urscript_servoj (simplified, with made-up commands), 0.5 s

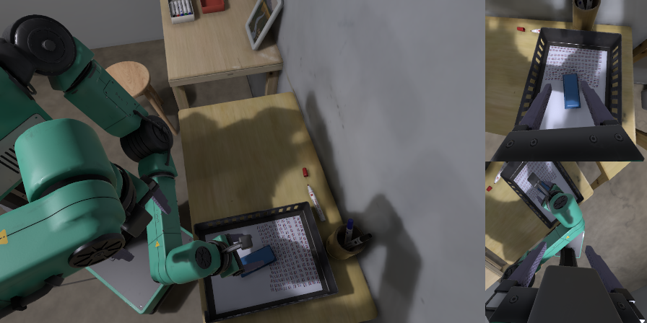R joints 120 8 -108 79 -58 84 -115, 385 67 403, 0 0 -100, 0 -100 0, 80. L joints 28 11 -52 75 -6 -94 -78, 523 184 122, 31 49 -81, 85 -53 0, 60. Torso joints 859. Camera 584 57 854, -27 39 -88, 83 55 -1
right: servoj([2.0915, 0.1350, -1.8810, 1.3824, -1.0187, 1.4637, -2.0056])
right: rq_move(0)
left: servoj([0.4930, 0.1995, -0.8998, 1.3158, -0.1058, -1.6359, -1.3603])
left: rq_move(65)
set_torso([0.859])

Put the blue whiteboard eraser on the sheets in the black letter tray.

right: servoj([2.0913, 0.1370, -1.8815, 1.3829, -1.0195, 1.4635, -2.0069])
left: servoj([0.3547, 0.4508, -0.7402, 1.6999, -0.0523, -1.7383, -1.4893])
left: rq_move(36)
